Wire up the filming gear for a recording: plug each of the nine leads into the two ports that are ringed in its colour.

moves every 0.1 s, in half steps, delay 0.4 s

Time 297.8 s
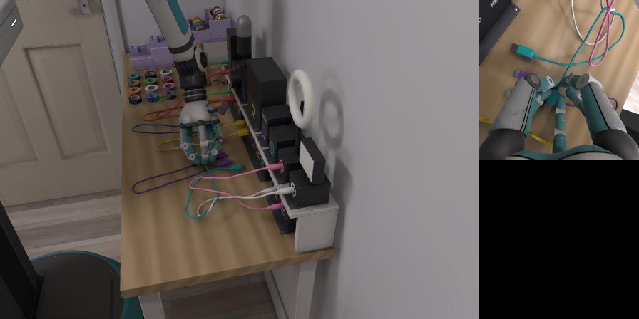C538 R474665464512584447402517504025t500481647i518494647m512517648r489519648l480491648e428519479

Rl503506498
Rr500493497l504506497
R497498503r500493497l505506497
R493498507500498500500r500492497l505507497
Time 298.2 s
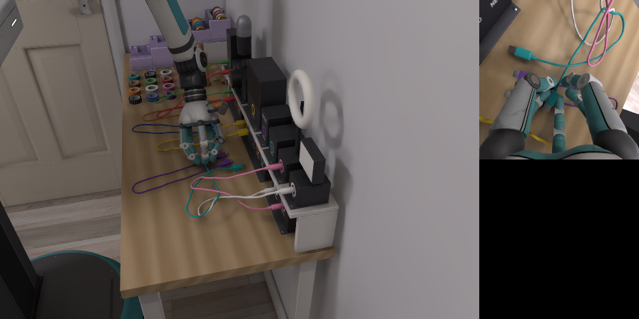C538 R474665464512584447402517504025t500481647i518494647m511516646r487519649l477492648e428519479

Rr499492497l505507497
R497496500r499492497l505507497
Rr499491497l506508497
R499498499r499491497
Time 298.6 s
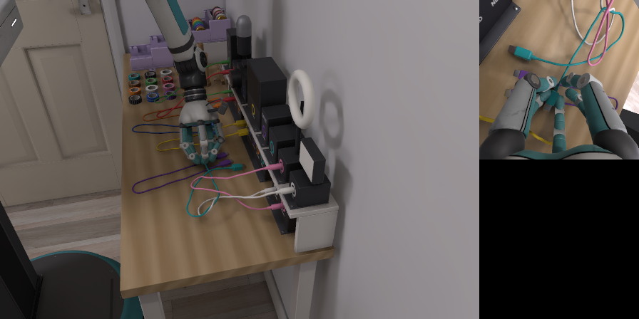C538 R473665465512584447401517504024t500481647i518494647m511516646r488518648l479492647e428519480

Rr499491496
Rr499490496l506509496
hold
Rt500501499r498492497
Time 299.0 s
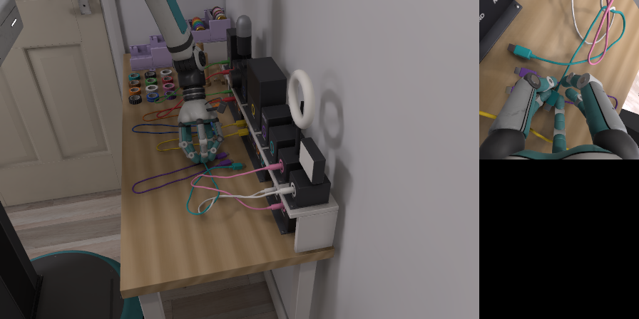C538 R473664465512584447401517503024t500481647i518494647m511516646r488518647l480492647e428519480

Rt500504500i497501500m498497500r499497499l502504499
Rt500502499i497501499m499498499r501496499l504503498
Rt500506497i492503496m495493496r504491496l509505495
Rt500509494i487504492m492489492r508485492l515507491
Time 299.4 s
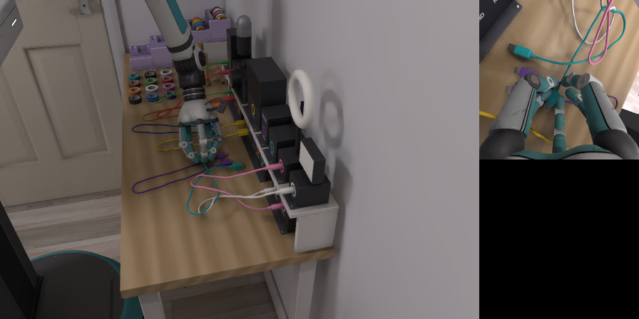C538 R473664465512584447401517503024t500481647i518494647m511516646r489518647l481492647e428519480

R496498502t500510494i486505491m491488491r509483490l517509490
R492498506500498500500r506485491
R488496513500496500500t500506497i492503495r504486492
R485496519500496500500m494493495l512510492
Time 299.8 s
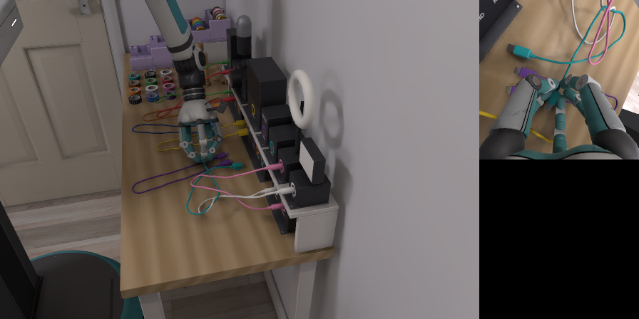C538 R473664465512584447401517503012t500488644i511496643m507510643r493517645l485491645e428519480

R484498521500494500500
R483498522501494499500
R483498522501494499500
R483498522500494500500
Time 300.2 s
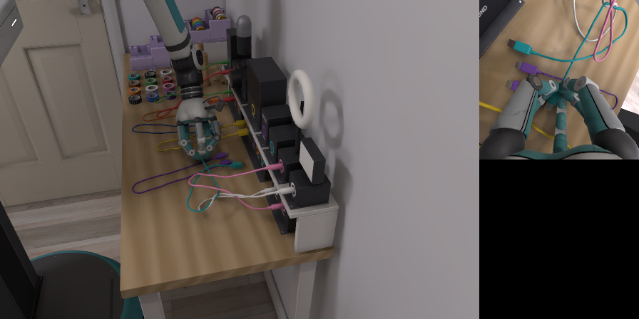C538 R471664469513584447401517501010t500488643i509497642m507509642r495516645l486491645e427518482

R484498521
R487496518501496501500t500507497i491503495m494491494r505485492l513510492
R488498513501496501500t500503499i496501498m497496497r502489495l508508495
R489498512500496500500l509508495
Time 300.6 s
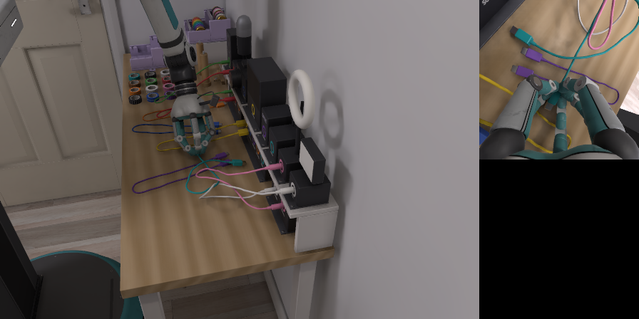C538 R468664474516584448402517496010t500488643i509497642m507509643r495516645l486491645e424517486

R493498507t500504498m496495497
Ri495502497r502488495
hold
hold
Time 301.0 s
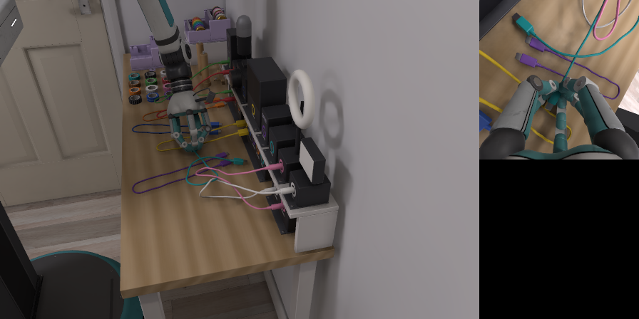C538 R465664477518584448402517494011t500488644i509497643m507509643r495516645l486491645e422517489

hold
hold
R499498489
R503498476
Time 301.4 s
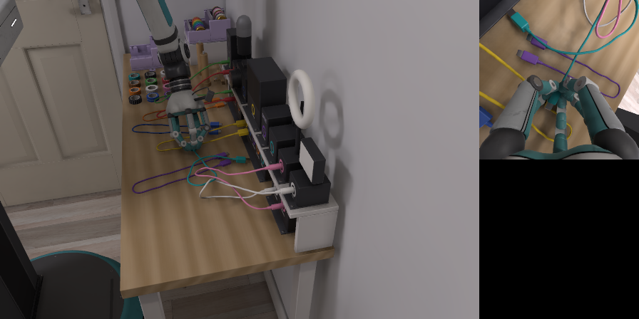C538 R465664478518584448402517493011t500488644i509497643m507509643r494516645l486490645e422517489

R505498464
R509498457
R512498451501506499500
R511498448501510499500
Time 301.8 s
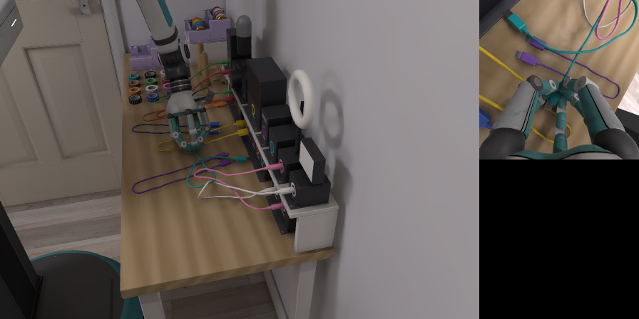C538 R465664476518584448402517493011t500488644i509497643m507509643r494516645l486490645e423516488

R513500447500512500500i494502497m496494496r503487494l510509494
R514502448500516500500
R514504451500520500500t500505497l511509493
R513506455500520500500i493502496m495493495r503487493
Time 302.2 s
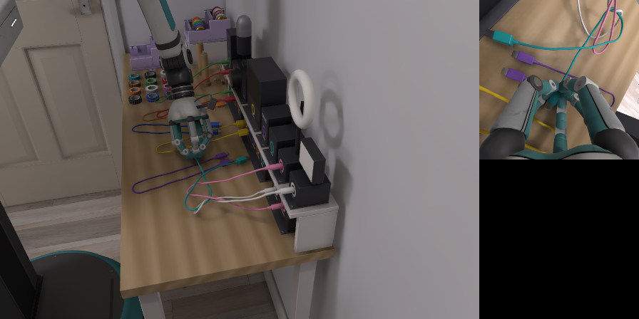C538 R468664466516584448402517497011t500488644i509497643m507509643r494516645l486490645e426516481

R509508463500518500500t500506497l512509493
R507510471499516499500r504486493
R506508478499512499500i493503495m494493495l512509492
R503506484500510500500
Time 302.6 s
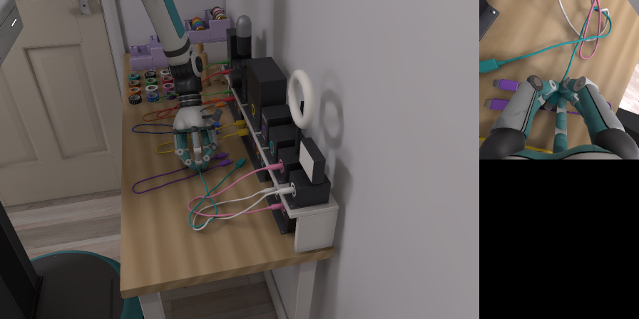C538 R471665455508584447402517511011t500488644i509497643m507509643r495516645l486491645e430518474

R501502490
hold
hold
hold
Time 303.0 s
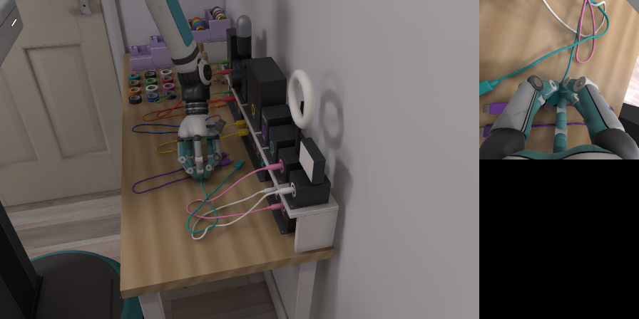C538 R472667450503584446404517521010t500489644i509497643m506509643r495516645l486491645e433521471

hold
hold
hold
hold
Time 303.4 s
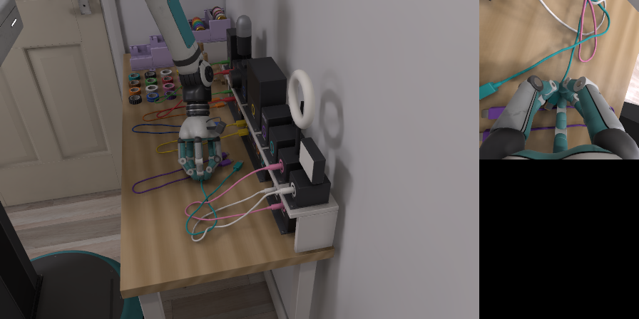C538 R472667450503584446404517521010t500489644i509497643m506509643r495516645l486491645e433521470

hold
hold
R499502499t500503498i496501498m497496497r502492496l507505496
R499504499t500501500i499500500m500499500r500499500l501501500
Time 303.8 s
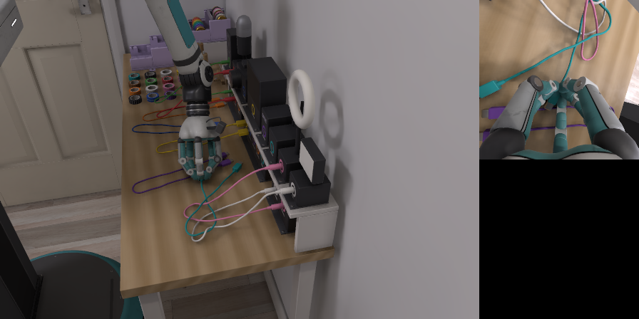C538 R472667450503584446404517521010t500489644i509497643m506509643r495516645l486491645e433521470

Rt500499500i501500500m500501500r500501500l499500500
R500498497m500501500
Rt500499499i501500499m501501499r499500499l500500499
Rl499500499
R499498499t500497500i502499500m502502500r497502500l497499500
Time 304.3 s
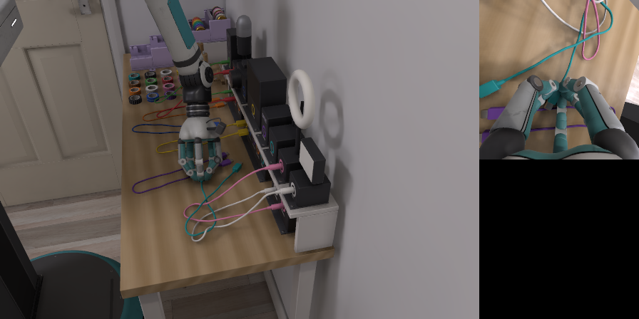C538 R473668450503584446404517521013t500488645i510497644m507510644r494518646l485490646e433522471

Ri502499500m501501500r497502500
Rl498500500
Rt500499500m501501500r499501500
Rt500494501i507498501m504505501r496502500l495501500
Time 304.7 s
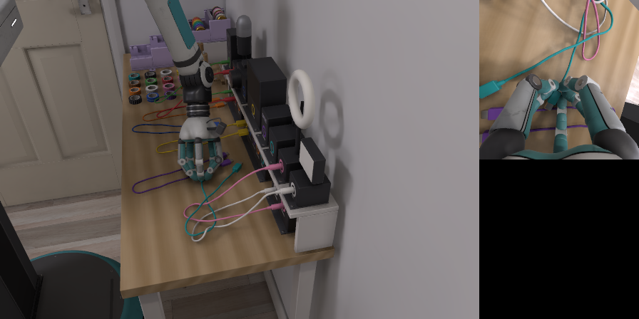C538 R473668450503584446404517521016t500486644i512496643m508511643r493519646l483489646e433522470

R498496496t500495501i506498502m503504502r497500500l497502500
R498494496t500492502i509497503m505507503r494502501l494501501
R500492494t500495501r496501501l496501501
R500492494t500493501i508498502m505506502r495503501l494500501
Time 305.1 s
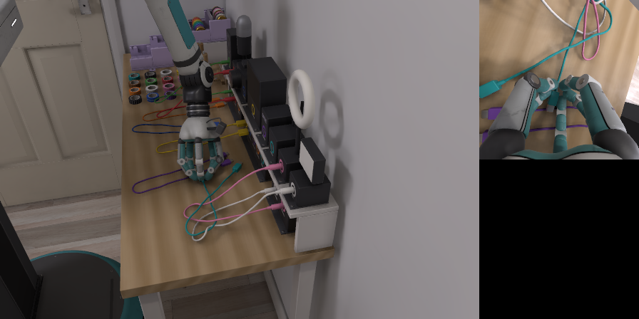C538 R473668450503584446404517521022t500483644i514495643m510513643r490521646l481489646e433522470

R498490496500498500500i506498501m504505500r496503500l495500500
R499482499500490500500t500496500m503504500
R497474500500482500500t500498500i503499500r499501500l499500500
R494472500500478500500
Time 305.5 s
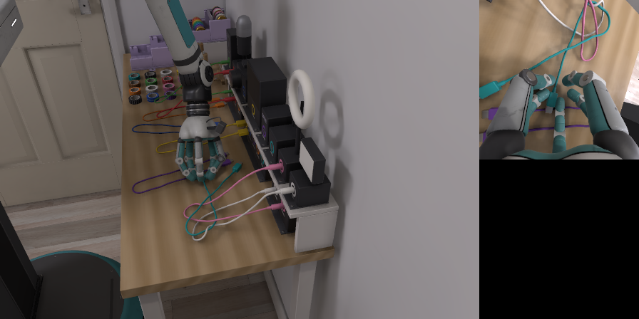C538 R473667449503584446404517521036t500474646i523492646m514520646r485523647l475491647e433521470

R497474500500474500500t500501500i499500500m499499500r501499500l501501500
R499480499500476500500t500504500i496501500m497497500r503496500l504502500
R497484497500478500500t500504500l505502500
R498486496499480499500t500504500i496502500m498496500r503496500
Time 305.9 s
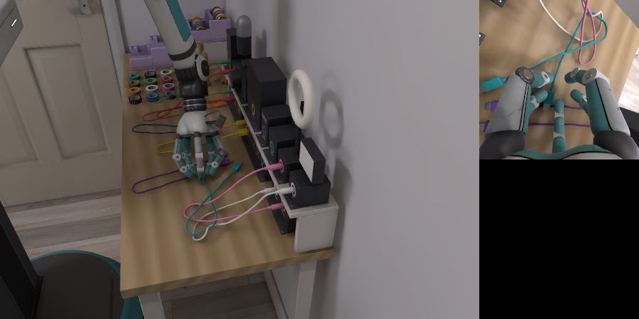C538 R472662449509584446402517510043t500471646i528491646m517524646r482525646l472491647e431515470

R500486497499482499500t500504500i496502500m498496500r503496500l505501500
R500486497500482500500t500504500i496501500m498496500r503496500l504501500
R500488494500480500500t500503499i495501498m497496498r503496498l505502498
R500488494500480500500t500501500i499500500m499500500r501499500l501501500
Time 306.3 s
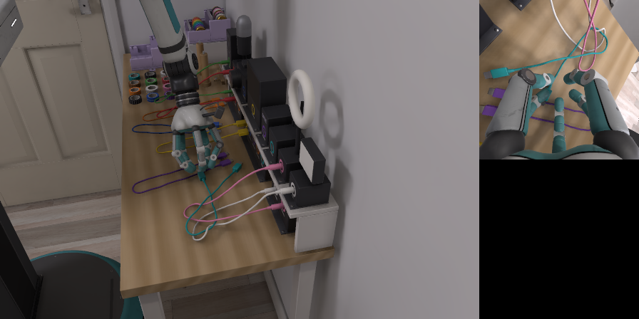C538 R473659449518584448402517494036t500474646i525492646m515521646r485521647l476492647e429511470

R500488494500480500500t500502500i497501499m498498499r502497499l503501499
R500488494499480499500t500506497i491503496m495493496r506492496l509503496
R501490496499482499500t500500501i500500501m501500500r500499500l501500500
R501490496500482500500t500498501m502502502r498503502l497499502
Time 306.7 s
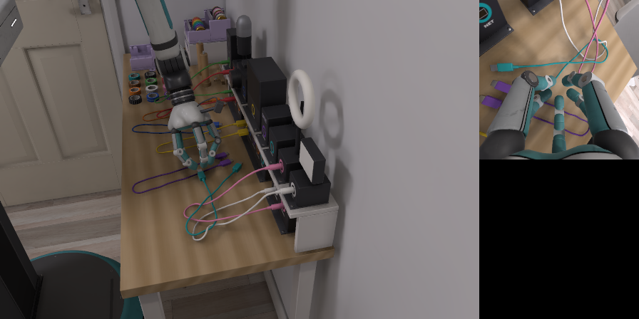C538 R473656449526583451404517478026t500479646i520493646m512517645r488517646l481494646e428507469

R503490494500482500500
R501492493500480500500l497499501
R501492496500480500500
R501492496500480500500
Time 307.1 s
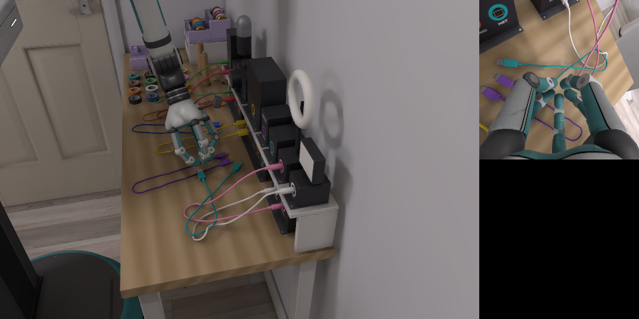C538 R474654449533583455408517464022t500480646i518494646m512515645r489515645l483495645e427504468

R501492496501480499500
R501494496501482499500
R501496496499482499500
R504496496499480499500
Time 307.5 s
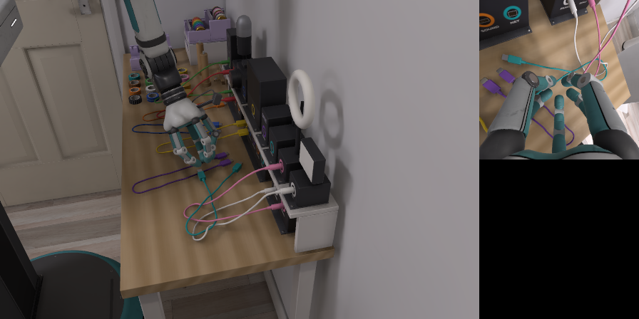C538 R475652448540583460415517450026t500479646i519494647m513517647r488517647l480494646e427502465

R504496496500480500500
R503496494501482499500
R501498496501482499500
R503498497500480500500
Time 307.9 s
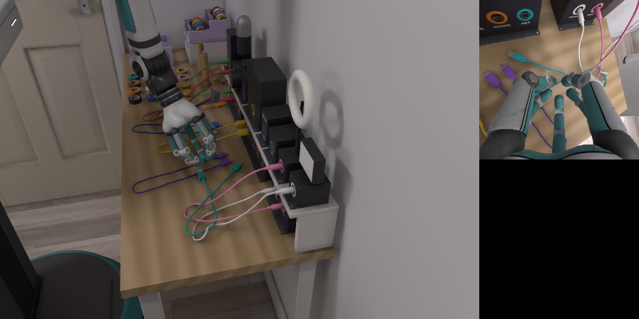C538 R475652448545582465422517440026t500479646i519494647m513517647r488517647l480494646e427501464

R504498496500480500500
R504500496500480500500
R503500497499480499500
R503500497500482497500
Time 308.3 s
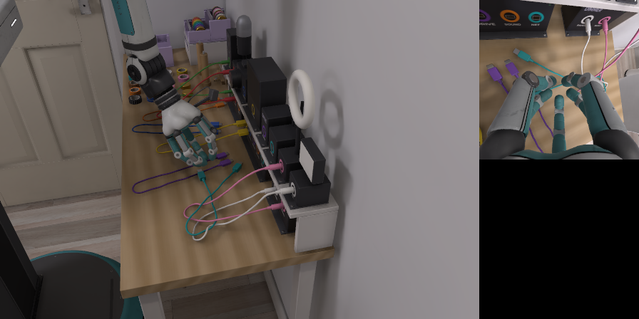C538 R477651447550582473433517427026t500479646i519494647m513517647r488517647l480494646e427500460

R504500496501482499500
R504500496500480500500
R503500497500480500500
R503500497501480499500
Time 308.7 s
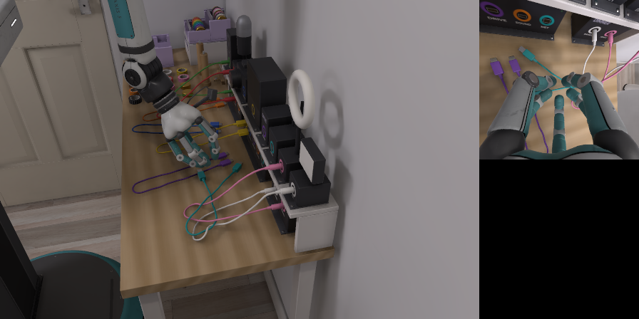C538 R478651447554582481445518418026t500479646i519494647m513517647r488517647l480494646e428500456

R504500496501482499500
R504500496500482500500
R504500498500480500500
R504500498501480499500
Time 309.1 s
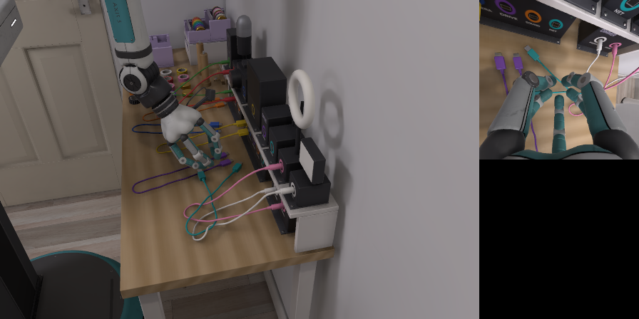C538 R479652447557582489458518411026t500479646i519494647m513517647r488517647l480494646e429500452

R504500496501480499500
R504500496501480499500
R503500497500482500500
R503500497500482500500
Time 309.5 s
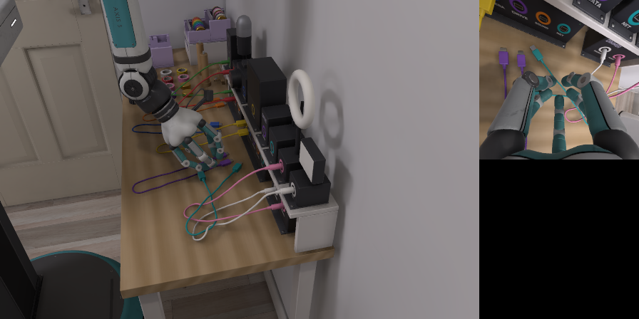C538 R480652447558581498472518406026t500479646i519494647m513517647r488517647l480494646e430501447

R504500498501480499500
R503502497501480499500
R503502497500480500500
R503500497500480500500
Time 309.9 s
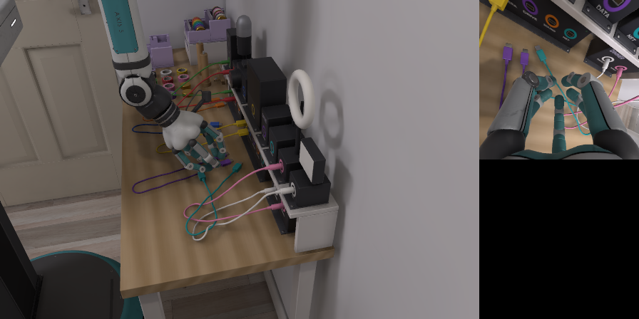C538 R481653447558581506486518403026t500479646i519494647m513517647r488517647l480494646e430501442

R504500498501482499500
R504500498501482499500
R501500499500482500500
R500500497500488500500
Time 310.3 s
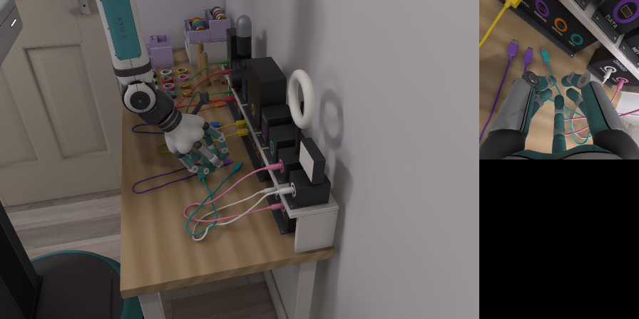C538 R482653447557581516501518402026t500479646i519494647m513517647r488517647l480494646e430502438

hold
hold
R499498501
hold
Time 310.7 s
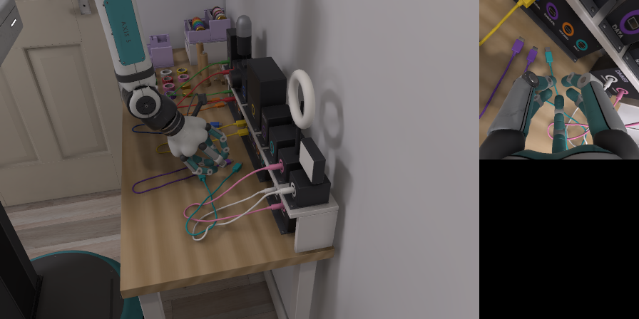C538 R483654447555581522513518403026t500479646i519494647m513517647r488517647l480494646e431503434

R500498500500492500500
R504500498501484499500
R503502497501482499500
R503502497500480500500
R504500498500480500500
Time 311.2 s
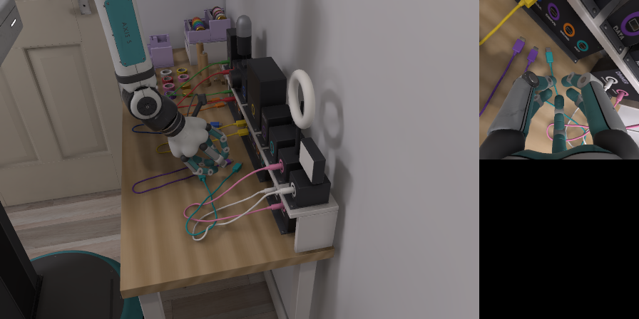C538 R483654447555581523513518403026t500479646i519494647m513517647r488517647l480494646e431503434

R503500500501480499500
R503502500501480499500
R503502500500482500500
R504500498500482500500
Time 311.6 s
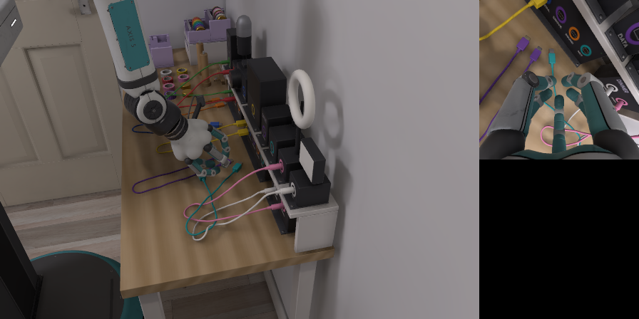C538 R484654447551580531528518406026t500479646i519494647m513517647r488517647l480494646e431505430

R501500499501480499500
R501502499501480499500
R503502500500480500500
R506502500500482500500
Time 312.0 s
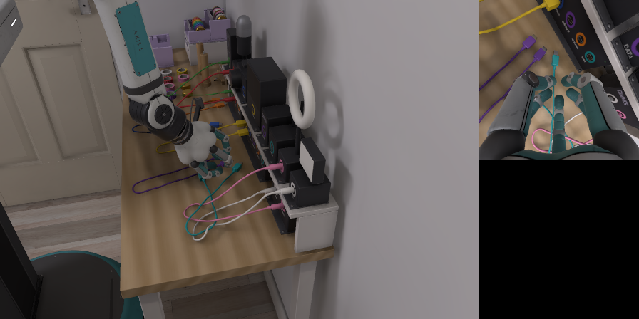C538 R485655447546580538542519411026t500479646i519494647m513517647r488517647l480494646e431506427

R503502500500480500500
R504502501501476499500
R507504501501472499500
R507506501500474500500
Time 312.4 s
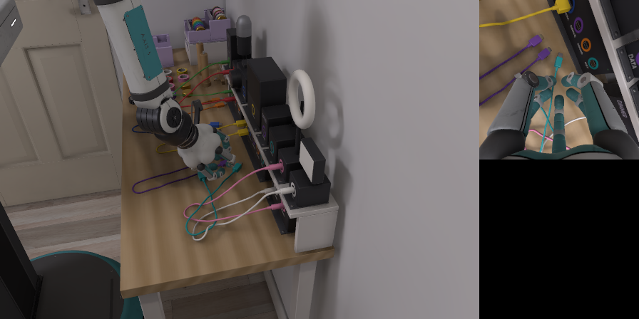C538 R486656447540580545555519418026t500479646i519494647m513517647r488517647l480494646e432509425

R506504500500478500500
R501502501500486500500
hold
hold
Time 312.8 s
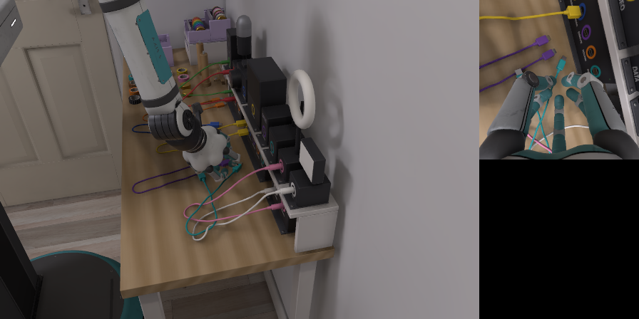C538 R487657448531579552569519430026t500479646i519494647m513517647r488517647l480494646e433512423

hold
R499498499
hold
hold
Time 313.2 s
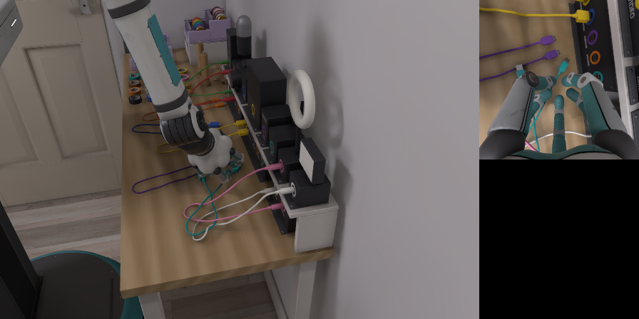C538 R488657448527579555575519436026t500479646i519494647m513517647r488517647l480494646e433514422

hold
hold
hold
R497498503
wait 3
R506504514501502499500
R513512528
R516520539
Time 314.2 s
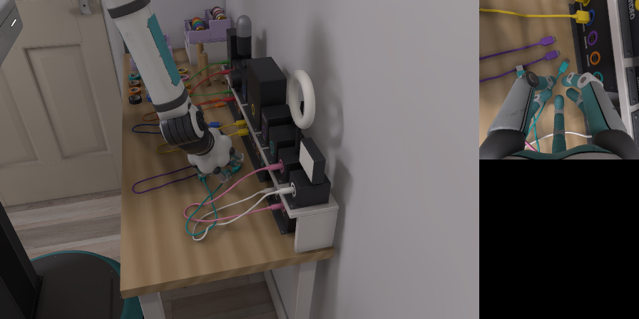C538 R488657448527579555575519436026t500479646i519494647m513517647r488517647l480494646e433514423

R516522542500502500500
R516524536
R510526528500502500500
R507524519501502499500
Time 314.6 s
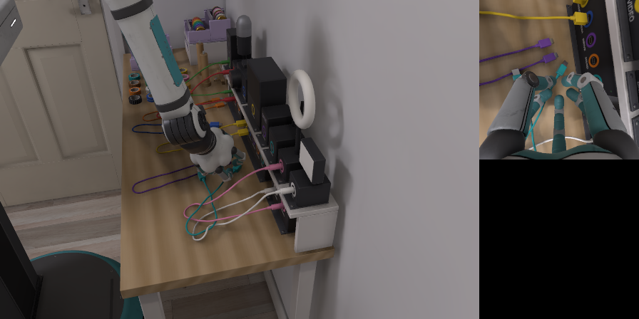C538 R490660452528579555574519436026t500479646i519494647m513517647r488517647l480494646e435517426

R505520510
R500514503
R499508501500500500500t500501500i499501500m499499500r501498500l501500500
R499506499t500502499i497501498m498497498r501497498l502501499
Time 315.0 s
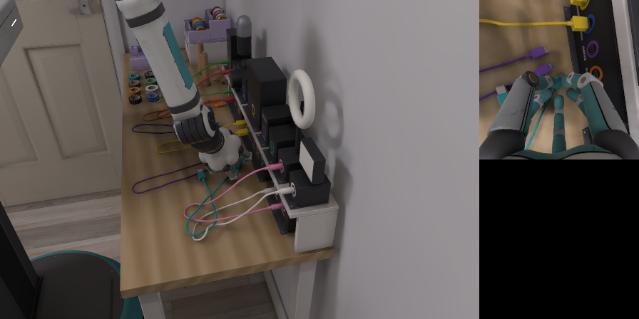C538 R493665460528579555573519435026t500479646i519494647m513517647r488517647l480494646e437522431

R499506499t500504498i493502497m496495497r503495497l505502498
R496506499t500505498i493502497m496494497r502495498l505503498
R496504499t500503499i496501498m498497498r501497499l502502499
R497504497i497501499m498498499r500497499l501502499
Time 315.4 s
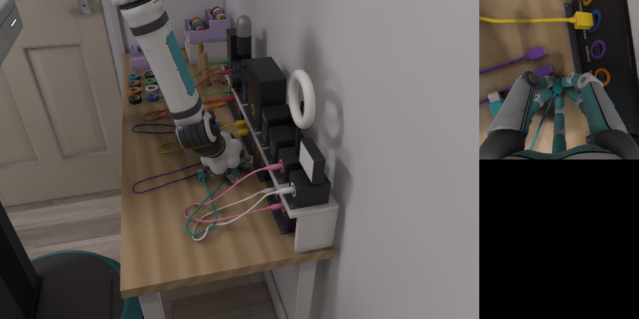C538 R494668460529579555573519435024t500479646i519494647m512516647r490516646l482493646e438525431

R497504497t500501499i498501499m498498499r500497499l501502499
Rt500501500
hold
Rt500501500
